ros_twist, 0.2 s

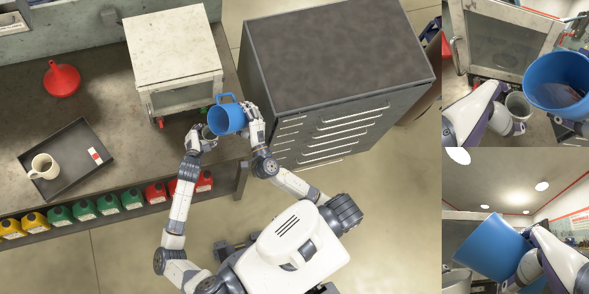R 570 -193 209, 93 13 -35, 36 -54 76, 96, tips 16 -14 122, 21 98 125, 3 97 126, -13 97 122, -27 97 106. L 577 -78 159, 4 -77 -64, -100 -4 -1, 51, tips 14 -12 124, 21 -78 125, 4 -78 125, -13 -73 121, -28 -74 109. Base. Camera 40 275 1794, 27 -21 -94, -54 -84 3

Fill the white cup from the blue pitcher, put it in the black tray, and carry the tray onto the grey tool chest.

right_twist: {linear: {x: 0.000, y: 0.000, z: 0.000}, angular: {x: 0.00, y: 0.00, z: 0.00}}
right_gripper: {position: 0.082}
right_thumb: {thumb_x: 0.000, thumb_y: 0.000, thumb_z: 0.000}
right_index: {index_x: 0.000, index_y: 0.000, index_z: 0.000}
right_middle: {middle_x: 0.000, middle_y: 0.000, middle_z: 0.000}
right_ring: {ring_x: 0.000, ring_y: 0.000, ring_z: 0.000}
right_little: {little_x: 0.000, little_y: 0.000, little_z: 0.000}
left_twist: {linear: {x: 0.000, y: 0.000, z: 0.000}, angular: {x: 0.00, y: 0.00, z: 0.00}}
left_gripper: {position: 0.036}
left_thumb: {thumb_x: 0.000, thumb_y: 0.000, thumb_z: 0.000}
left_index: {index_x: 0.000, index_y: 0.000, index_z: 0.000}
left_middle: {middle_x: 0.000, middle_y: 0.000, middle_z: 0.000}
left_ring: {ring_x: 0.000, ring_y: 0.000, ring_z: 0.000}
left_little: {little_x: 0.000, little_y: 0.000, little_z: 0.000}
cmd_vel: {linear: {x: 0.000, y: 0.000}, angular: {z: 0.00}}
